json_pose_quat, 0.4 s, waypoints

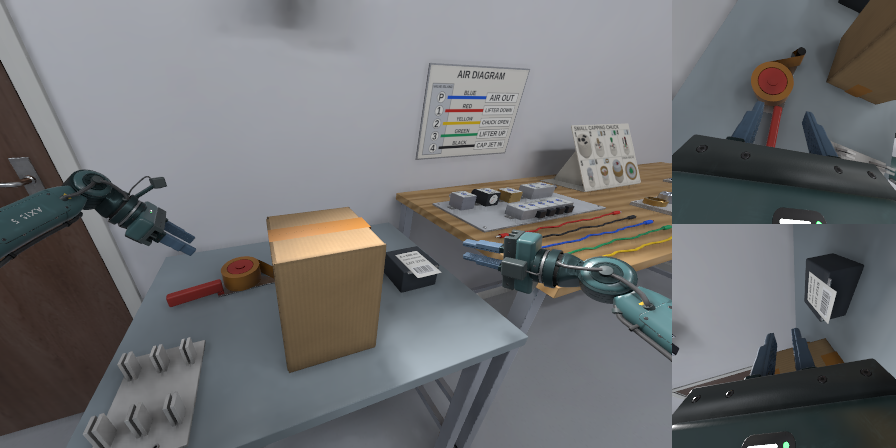R 636 -188 191, 63 74 -22, -10 -20 -97, 22. L 550 475 180, 43 -48 -77, -75 -66 -1, 55. Base. Head 11 26. Camera 119 18 486, 88 18 -44, 20 -98 0
{"right": {"position": [0.636, -0.188, 0.191], "rotation": [0.581, -0.738, 0.252, -0.231], "gripper": 0.022}, "left": {"position": [0.550, 0.475, 0.180], "rotation": [0.136, 0.856, -0.390, 0.311], "gripper": 0.055}, "base": [0.000, 0.000, 0.000], "head": [0.199, 0.457]}

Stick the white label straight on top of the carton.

{"right": {"position": [0.652, -0.169, 0.092], "rotation": [0.602, -0.718, 0.269, -0.223]}}
